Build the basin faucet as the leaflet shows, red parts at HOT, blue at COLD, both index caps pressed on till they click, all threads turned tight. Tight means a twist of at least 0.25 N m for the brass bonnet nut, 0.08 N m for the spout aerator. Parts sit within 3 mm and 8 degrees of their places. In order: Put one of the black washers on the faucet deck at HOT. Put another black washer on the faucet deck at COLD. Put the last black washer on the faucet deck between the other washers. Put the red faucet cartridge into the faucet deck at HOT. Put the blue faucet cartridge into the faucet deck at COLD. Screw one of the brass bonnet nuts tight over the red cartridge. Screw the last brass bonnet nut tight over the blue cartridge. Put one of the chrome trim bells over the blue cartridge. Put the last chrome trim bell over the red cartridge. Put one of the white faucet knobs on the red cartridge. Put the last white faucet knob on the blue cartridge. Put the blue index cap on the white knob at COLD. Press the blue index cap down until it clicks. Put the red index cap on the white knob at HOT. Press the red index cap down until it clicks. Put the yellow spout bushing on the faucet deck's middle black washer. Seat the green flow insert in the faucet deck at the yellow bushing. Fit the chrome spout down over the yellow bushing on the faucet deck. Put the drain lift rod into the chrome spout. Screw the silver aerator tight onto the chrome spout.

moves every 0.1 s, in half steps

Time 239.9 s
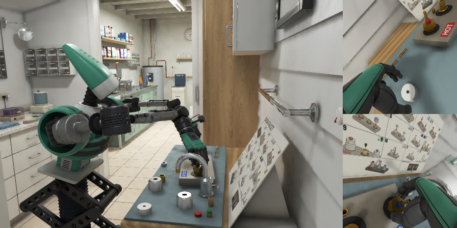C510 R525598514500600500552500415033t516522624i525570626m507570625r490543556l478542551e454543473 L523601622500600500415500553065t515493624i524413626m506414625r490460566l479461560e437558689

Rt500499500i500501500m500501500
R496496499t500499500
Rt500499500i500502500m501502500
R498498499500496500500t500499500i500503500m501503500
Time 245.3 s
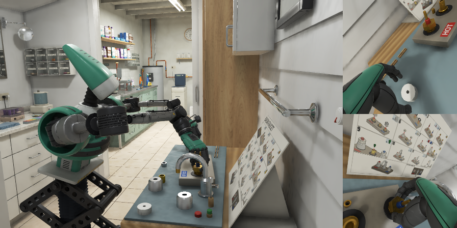C510 R525598514500600500561500421033t513522624i524569626m506571626r490542556l478542551e452542471 L523601621500600500415500553065t515493624i524413626m506414625r490460566l479461560e437559689

R496496499500528500500
R494496498500520500500t508535487m499480492r500501499
R494496500500516500500
R494496500500514500500
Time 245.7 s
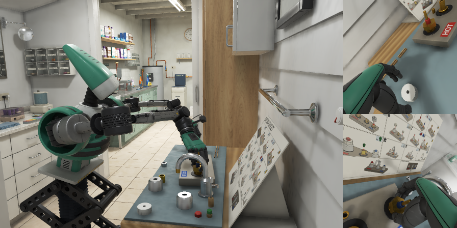C510 R525598514500600500548500412033t511522624i524569626m506571626r490543556l478542551e455543474 L523601621500600500415500553065t515493624i524413626m506414625r490460566l479461560e437559689

R494496500499514502500t510535487m499480492
R496498499500496500500
hold
Rt511535487
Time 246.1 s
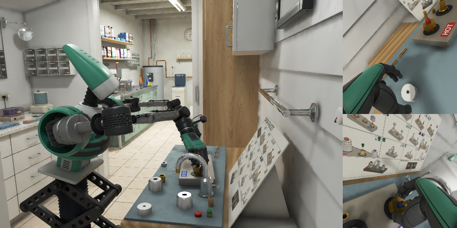C510 R525598514501600500548500412033t513522624i524569626m507571626r490543556l478542551e455543474 L523601621500600500415500553065t515493624i524413626m506414625r490460566l479461560e437559689

R498498499
hold
Rt505519496i498491498m499490497
R498500499t501500500i500499500m500499500
Rt500499500i500501500m500501500
R497498501t500499500i500502500m500502500
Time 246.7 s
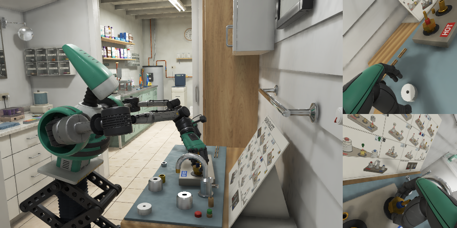C510 R525598514501600500548500412036t513520624i524570626m507572626r490543556l478542551e455543474 L522601621500600500415500553065t515493624i524413626m506414625r490460566l479461560e437559689

R497496501t500499500i500502500m500502500
R499494502t500498500i500502500m500502500
R500476500500498500500t501493499i500508499m500507499r500499504l500499501
R499446497500496500500t502489500i500512500m500512499r500499503l501497503
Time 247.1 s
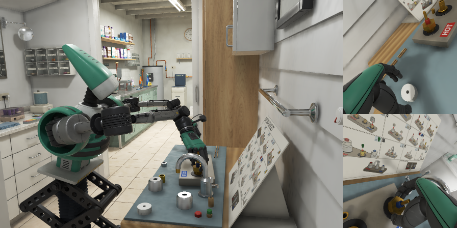C510 R525596514500600500548500412043t513517624i524574626m507576626r490542556l478541551e455543474 L522601621500600500415500553065t515493624i524413626m506414625r490460566l479461560e437559689

R496420488500488500500t502486500i500516500m500515499r500498507l501498505
R491406475500476500500t501489500i500512500r500499504l500499503e467460470
R486410460500466500500l500500502e453462455
R482424448500462500500r500500502l500500502
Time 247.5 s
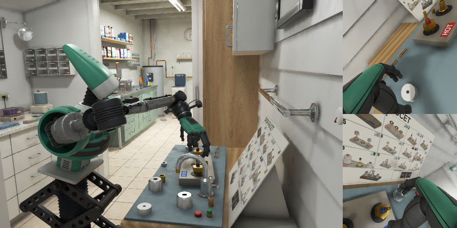C510 R523579510501600500561500421072t514503624i524590626m507591625r490541562l478539556e448536469 L522601621500600500415500553065t515493624i524413626m506414625r490460566l479461560e437559689

R479446438500460500500
R477460433500460500500r500500502
R476472430500460500500t501500500r500500502l500500502
R477482428499460502500
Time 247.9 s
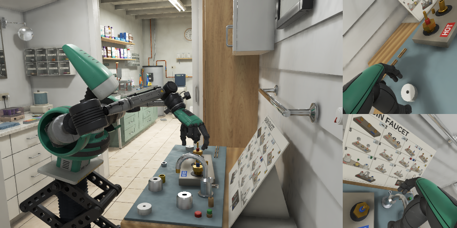C510 R519570497501600500580499441073t515503624i524591625m507591625r490541564l478539558e435537455 L522601621500600500415500553065t515493624i524413626m506414625r490460566l479461560e437559689

R477492428499460502500r500500502
R477502428500460500500l501500501e427526451
R476514430500458500500e425530455
R476522430500460500500e429532463
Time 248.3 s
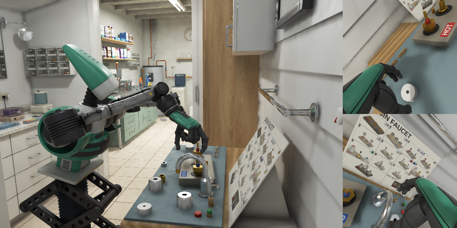C510 R514570482501600500594499466073t515503624i524591625m507591625r490541566l479539560e421542445 L522601621500600500415500553065t515493624i524413626m506414625r490460566l479461560e437559689

R477534435500460500500
R478550437500460500500
R481568445500460500500
R485590457499462502500
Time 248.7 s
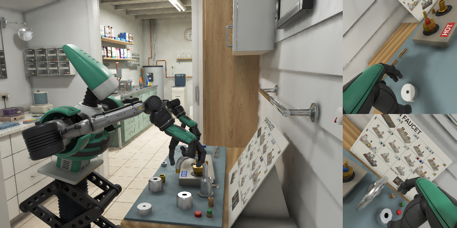C510 R510580470502600500600498493073t515503624i524591625m507591625r490541566l479539560e408550440 L522601621500600500415500553065t515493624i524413626m506414625r490460566l479461560e437559689

R490594472500472500500
R494584487500486500500
R497556497
R499526502
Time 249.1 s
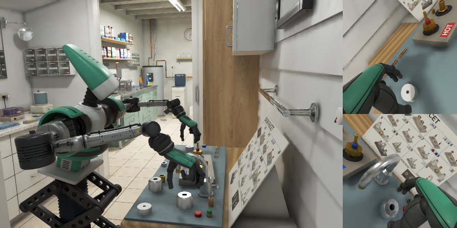C510 R508596466501600500600499506073t515503624i524591625m507591625r490541566l479539560e404555438 L522601621500600500415500553065t515493624i524413626m506414625r490460566l479461560e437559689

hold
hold
hold
R498516499498498499500t500507500i500495500m499495500
R498532499
